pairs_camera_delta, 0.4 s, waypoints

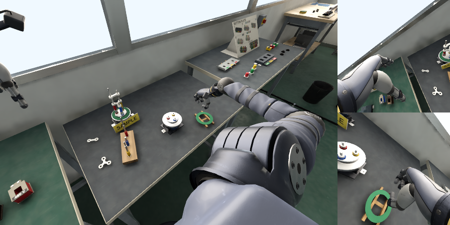R 187 -42 844, 0 70 72, -56 -59 58, 15, tips 17 26 107, 17 68 108, 6 44 74, -10 40 67, -22 39 59. L -408 -49 385, 0 70 72, 75 47 -46, 96, tips 15 12 123, 21 -106 124, 4 -106 125, -13 -107 122, -28 -104 102. Base. Head -49 46. Camera 674, 0 -70 -72

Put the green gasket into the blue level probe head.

R: position x=+9 y=+28 z=+48 rotation rx=+0.3 ry=+1.6 rz=+1.5 grip=+1 thumb thumb_x=+0 thumb_y=+0 thumb_z=+0 index index_x=+0 index_y=+0 index_z=+0 middle middle_x=+0 middle_y=+0 middle_z=+0 ring ring_x=+0 ring_y=+0 ring_z=+0 little little_x=+0 little_y=+0 little_z=+0 | L: position x=+0 y=+0 z=+0 | base forward=+0 left=+0 turn_left=+0.0
